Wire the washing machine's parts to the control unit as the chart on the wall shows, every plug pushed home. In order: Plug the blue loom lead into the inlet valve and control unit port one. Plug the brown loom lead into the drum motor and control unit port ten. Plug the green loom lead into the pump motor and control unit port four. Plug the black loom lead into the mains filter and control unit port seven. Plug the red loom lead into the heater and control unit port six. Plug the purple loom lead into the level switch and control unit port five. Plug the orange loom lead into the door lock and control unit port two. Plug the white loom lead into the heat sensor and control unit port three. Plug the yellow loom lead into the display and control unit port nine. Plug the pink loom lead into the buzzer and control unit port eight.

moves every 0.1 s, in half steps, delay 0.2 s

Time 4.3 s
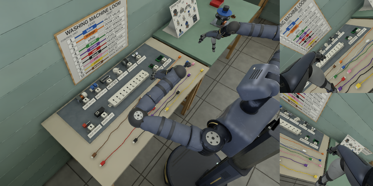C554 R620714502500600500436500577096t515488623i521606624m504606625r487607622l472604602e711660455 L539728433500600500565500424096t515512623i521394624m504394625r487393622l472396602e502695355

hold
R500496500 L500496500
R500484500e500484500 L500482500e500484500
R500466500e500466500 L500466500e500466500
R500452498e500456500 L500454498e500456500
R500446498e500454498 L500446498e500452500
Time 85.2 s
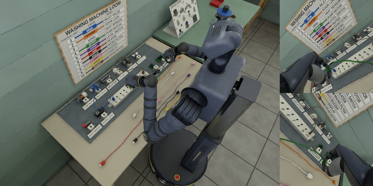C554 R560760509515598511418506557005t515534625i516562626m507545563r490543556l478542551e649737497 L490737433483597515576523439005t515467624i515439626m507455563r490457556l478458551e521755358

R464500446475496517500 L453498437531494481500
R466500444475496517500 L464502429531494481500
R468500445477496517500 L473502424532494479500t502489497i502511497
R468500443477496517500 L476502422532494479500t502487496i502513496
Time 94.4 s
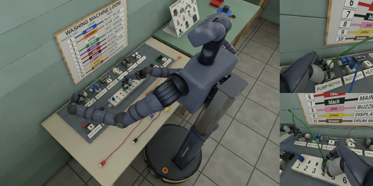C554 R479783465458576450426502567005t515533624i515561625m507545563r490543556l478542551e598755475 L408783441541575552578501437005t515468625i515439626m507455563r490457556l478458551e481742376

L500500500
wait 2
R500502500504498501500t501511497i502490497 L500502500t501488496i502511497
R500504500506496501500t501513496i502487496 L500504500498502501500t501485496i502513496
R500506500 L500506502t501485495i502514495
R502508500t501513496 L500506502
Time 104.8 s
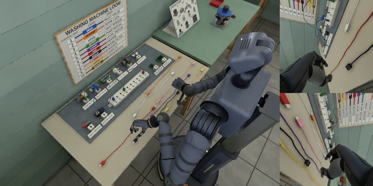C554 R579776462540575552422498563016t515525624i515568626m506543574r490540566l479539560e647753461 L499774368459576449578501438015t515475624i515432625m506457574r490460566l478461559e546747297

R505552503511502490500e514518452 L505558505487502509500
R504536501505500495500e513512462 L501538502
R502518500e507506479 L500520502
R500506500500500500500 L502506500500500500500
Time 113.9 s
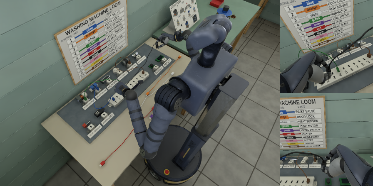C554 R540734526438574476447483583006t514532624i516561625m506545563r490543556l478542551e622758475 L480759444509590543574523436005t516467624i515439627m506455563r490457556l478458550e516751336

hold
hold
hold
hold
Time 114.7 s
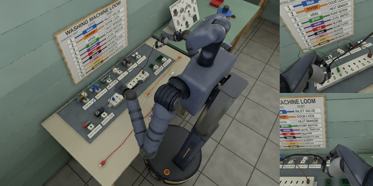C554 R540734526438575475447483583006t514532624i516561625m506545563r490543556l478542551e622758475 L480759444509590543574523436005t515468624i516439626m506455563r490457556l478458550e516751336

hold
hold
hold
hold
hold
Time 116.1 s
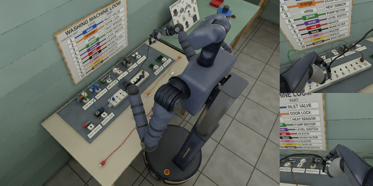C554 R527737542443575467439489579005t514532624i516561625m506545563r490543556l478542551e613752489 L487761457519587545576516437005t515468624i516439626m506455563r490457556l478458550e518756347

R450566562493488494500t503517494i503484494 L517528556505500481500
R457576551493488494500t503518494i503482494 L512534552505500481500
R464588539493488494500t502518494 L505538547504500483500t501489497i501511496
R470594530495488495500 L499538539504500484500e483498521
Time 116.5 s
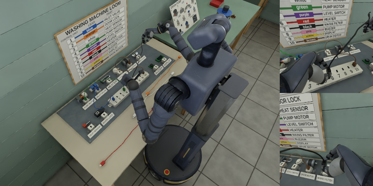C554 R516750557450575457431496572004t515533624i517561625m506545563r490543556l478542551e603744500 L492766470531582547577507437005t515468624i516439626m506455563r490457556l478458550e520759360

R477596519497490497500 L494538532503500486500t501488496i502512496e467494509
R483590510499494498500 L490538526502500490500t501486495i502514495e475496508
R491570502 L489530518t501485495i503518494
R498546500500500498500 L495518511500500498500t501487496i503516495
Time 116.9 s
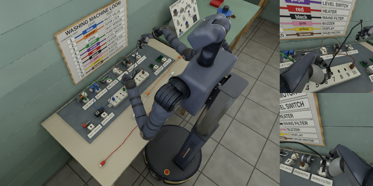C554 R510770562457574449425502566004t514533624i517561626m506545563r490543556l478542551e595737506 L492775478541577549578499437005t515467624i516440626m506455563r490457556l478458550e517759365

R500522500t504515495i501485494 Lt501491498i502511497
R500506500t504509498i500490497
Rt503507498i499492497
Rt502508498
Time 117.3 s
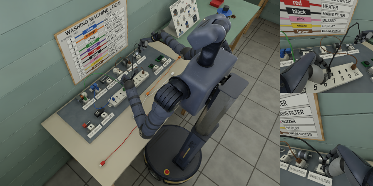C554 R509778563458575449425502566004t514533624i517561626m506545563r490543556l478542551e591736506 L491778480542576549578498437005t515468624i516440626m506455563r490457556l478458550e516759367

Ri501492498
L500500500
hold
hold
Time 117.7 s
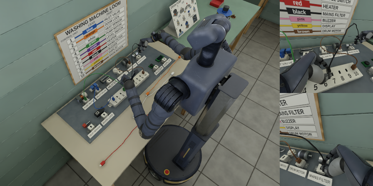C554 R509778563458575449425502566005t516533624i515561626m506545563r490543556l478542551e591736506 L491778480542576549578498437005t515468624i516440626m506455563r490457556l478458550e516759367

hold
hold
Rt500508498
hold
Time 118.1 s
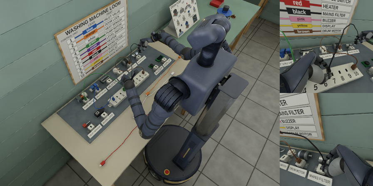C554 R509778563458575449425502566005t516533624i515561626m506545563r490543556l478542551e592736506 L491778480542576549578498437005t515468624i516440626m506455563r490457556l478458550e516759367

hold
hold
hold
hold
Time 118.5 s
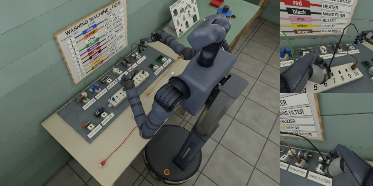C554 R509778563458575449425502566005t515533624i515561626m506545563r490543556l478542551e592736506 L491778480542576549578498437005t515468624i516440626m506455563r490457556l478458550e516759367

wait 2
R497502495501498502500 L503502503502500500500
R494504490503498505500 L508504508
R493506486505496505500 L513506513e504500507
R494508484506496508500t500508498i502491497 L515508516501500502500e501500506
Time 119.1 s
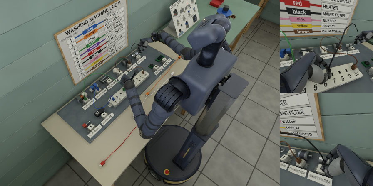C554 R509778562458575449424502565005t515533624i515561626m506545563r490543556l478542551e591736506 L491778481542576550578499437005t515468624i516440626m506455563r490457556l478458550e516759367

R495514486504496507500 L513512515e497500503
R495514488503498505500 L510514511e494500501
R496510493503498503500 L505512505e496498499
R499510496 L501510502e500500498
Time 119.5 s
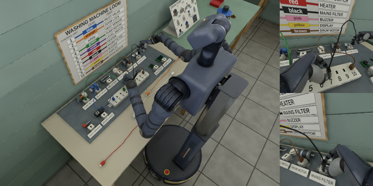C554 R508781559455575451423496563005t514532624i516561626m506545563r490543556l478542551e592738504 L494781484541576550578500437005t515468624i516440626m506455563r490457556l478458550e517759368

Le502500499
hold
hold
hold
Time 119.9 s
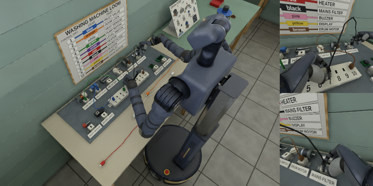C554 R507783558455575451422494562005t514532624i516561625m506545563r490543556l478542551e591739503 L495783485541576550578500437005t515468624i516440626m506455563r490457556l478458550e516759368

hold
hold
hold
hold
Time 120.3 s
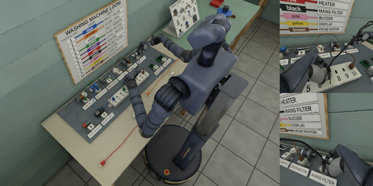C554 R507782558455575451422494562005t514532624i516561625m506545563r490543556l478542551e591739503 L495782485541576550578500437005t515468624i516440626m506455563r490457556l478458550e516759368

hold
hold
hold
hold
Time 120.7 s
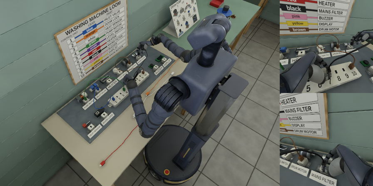C554 R507782558455575451422494562005t514532624i516561625m506545563r490543556l478542551e591739503 L495782485541576550578500437005t515468625i516440626m506455563r490457556l478458550e516759368

hold
hold
hold
hold
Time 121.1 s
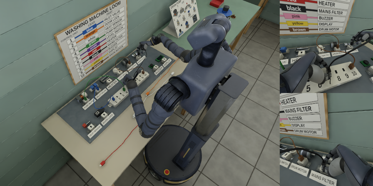C554 R507782559455575451422494562005t514532624i516561625m506545563r490543556l478542551e591739503 L495782485541576550578500437005t515468625i516440626m506455563r490457556l478458550e516759368

hold
hold
hold
R498500500494506492500t502511497i501491497 L502502500500498502500t501488497i502512496l500500501
R496502499489510487500t502513496i501488496 L502504500497498503500t501486496i502514495
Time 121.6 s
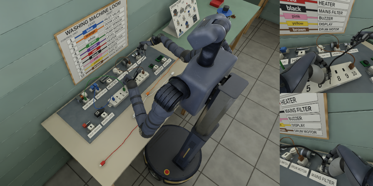C554 R507782559455575451422494562005t514532624i516561625m506545563r490543556l478542551e591739503 L495782485541576550578500437005t515468625i516440626m506455563r490457556l478458550e516759368

R498504501492508490500 L502506500i502515495
R500508500497504495500 L500508500
R500508500 L500508498
R500510498 L500510498
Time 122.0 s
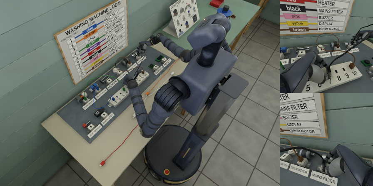C554 R507783558457575450425502566005t514533624i516560625m506545563r490543556l478542551e591738503 L495783485539577550578500438005t515468625i516440626m506455563r490457556l478458551e517759369

R500510498 L500512498t501484495i502516494
R500512498t502516495i502485495 L500514498t502481494i503519493
R500514498t502518494i503482494 L500516498t502479492i504521491
R500516498499500498500t502521492i503480492 L500516498t502476491i504524490
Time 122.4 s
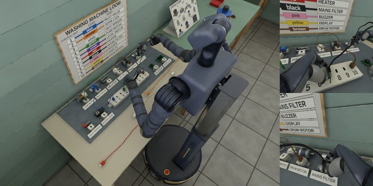C554 R507784558457575450426502567005t515533624i516561625m506545563r490543556l478542551e591738503 L495784484539577550578501438005t515468624i516440626m506455563r490457556l478458551e517759368

Rt502523491i504477491 Lt502474489i502526488
Rt503526490i505474489 Lt501471488i501528487
Rt502526489i505473488 Lt502471488
R501512496
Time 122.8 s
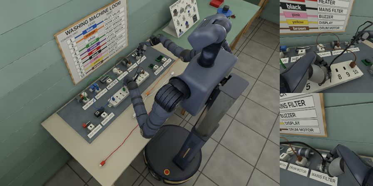C554 R507785559457575450426502567004t515534624i515560625m506545563r490543556l478542551e590738503 L495785484539577551578501438004t516467624i517441626m506455563r490457556l478458551e518759368

hold
hold
hold
hold
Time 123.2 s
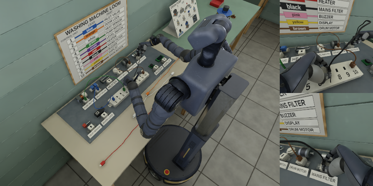C554 R507785558457575450426502567004t515534624i517560625m506545563r490543556l478542551e590738503 L495785484539577551578501438004t516467624i517441626m506455563r490457556l478458551e518759368

hold
hold
hold
hold
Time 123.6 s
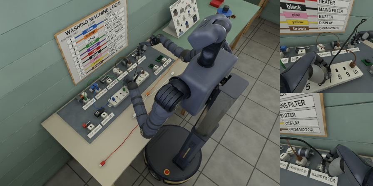C554 R507785558457575450426502567004t515534624i517560625m506545563r490543556l478542551e590738503 L495785484539577551578501438004t516467624i517441626m506455563r490457556l478458551e518759368

hold
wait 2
L500512500
L500512502
R501514496 L500514500
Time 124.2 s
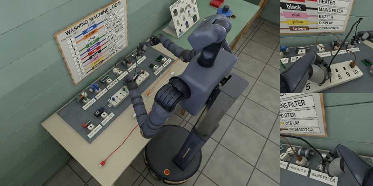C554 R507785558457575450426502567004t515534624i517560625m506545563r490543556l478542551e590738503 L495785484539577550578501438004t516467624i517441626m506455563r490457556l478458551e518759368

R501518496 L500518500
R501520496 L500522498
R501522496 L500522498
R501524496 L500526498
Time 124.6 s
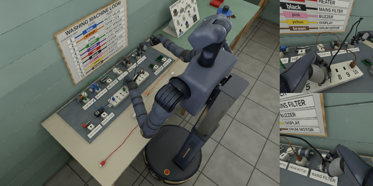C554 R507785558457575450426502567003t515534624i517561626m506545563r490543556l478542551e590738503 L495785484539577551578501438004t516467624i517441626m506455563r490457556l478458551e518759368

R501528494 L502528499
R501530494 L502526500
R501526494 L502526499
R503524495
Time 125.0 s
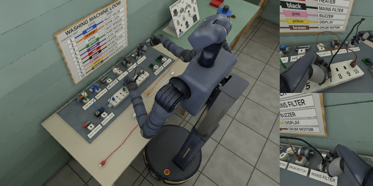C554 R507786558457575450426502567003t515534624i517561626m506545563r490543556l478542551e590738503 L495787484539577551578502438004t517466624i517440626m506455563r490457556l478458551e518759368

hold
hold
R501516496499500498500t501513496i501486495 L502518499496500501500t500486495i501515494
R500510498t499500500i500499500 L500512498498500501500t500501500i500501500
R500506498500500500500t500499500i500501500 L500508498t500502500i500499500
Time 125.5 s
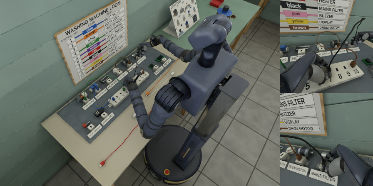C554 R507786558456575450426502567003t515534624i517561626m506545563r490543556l478542551e590738503 L495787484539576551578502438003t517466624i517440626m506455563r490457556l478458551e518759368

R500504498t500498500i500502500 L500504500500498500500t500503500i500498500
R498500500t500497500i500503500 Lt500503500i500497499
R500498500t500494500i500506500m500499503r500499502l500499501 Lt499507500i499492499m500500502r500501502l500500501
R500496500t500494500i499505499m500500506r500500504l501497503 L500498500t499505500i499494499m500500506r500500504l500500503
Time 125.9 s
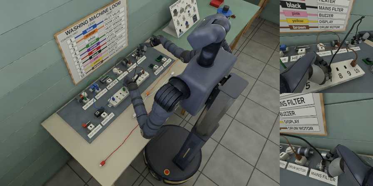C554 R507787558456575450426501568007t515532624i517563626m506545563r490543556l478542551e591739502 L495787484538577551578502438008t517469624i517438626m506455563r490457556l478458551e519760367

R502496500m500500506r500499504l501497504 L498496500t499503500i499497500r500501504l500501504
R508488508i499500500m500500506r500497504l501499506 L495490495t499500500i499500500m500500506r500503504l501502506
R516474518m500500502r500498504 L491480486m500500502r500503504l501502504
R527452531m500500502r500499505l500500503 L483466475t499500500m500500502r500501504l501501503
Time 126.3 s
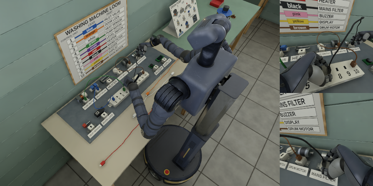C554 R507786558456575450426502568016t515526624i516569625m506544568r490543559l478539553e591739502 L495787484538577552579503438016t516475624i516431625m506455568r490457560l478459554e519760367

R537434542m500500502l500500502 L477452468m500500502r500499503
R542422547504500501500 L472444462r500500502l500500501
R541416545506502501500m500500502r500500501 L473442460498502501500m500500502r500500502e458484469
R535408535508502500500l501500501 L477442457494504507500
